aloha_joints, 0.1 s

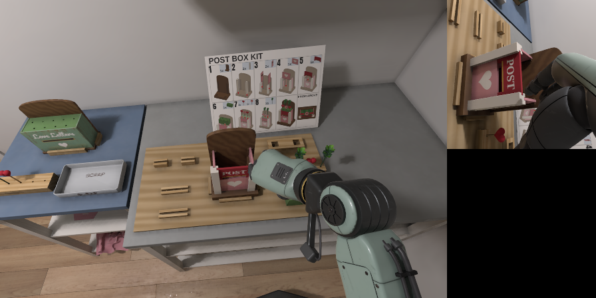R joints 10 -15 125 16 -65 -61, 503 -28 1001, 34 -34 -88, 75 66 4, 80, tips 19 -12 148, 19 122 149, 8 52 90, -13 48 80. Torso joints 815. Base. Camera 283 143 1506, 56 -12 -82, -28 -96 -5
[0.166, -0.257, 2.176, 0.271, -1.133, -1.057, 0.69, 0.019, -0.012, 0.148, 0.019, 0.122, 0.149, 0.008, 0.052, 0.090, -0.013, 0.048, 0.080, 0.815, 0.000, 0.000, 0.000]

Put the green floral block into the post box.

[0.302, -0.242, 2.148, 0.469, -1.223, -1.345, 0.71, 0.019, -0.013, 0.148, 0.019, 0.125, 0.148, 0.008, 0.052, 0.090, -0.013, 0.048, 0.080, 0.815, 0.000, 0.000, 0.000]
